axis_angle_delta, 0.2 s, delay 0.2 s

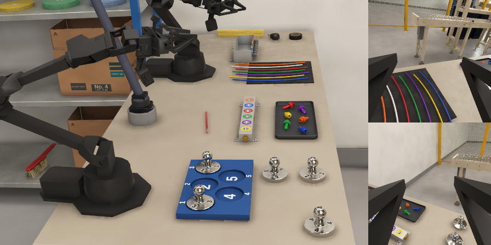R 281 -348 405, 84 54 -7, 55 -84 2, 50. L 272 507 258, 92 -37 -14, -36 -93 10, 66. Camera 611 -1611 777, -25 87 -42, 97 24 -8

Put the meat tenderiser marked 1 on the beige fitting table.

right position: 0.6 0.3 -5.6; rotation: -0.61 0.78 0.15 9.8
left position: 0.0 0.0 0.0
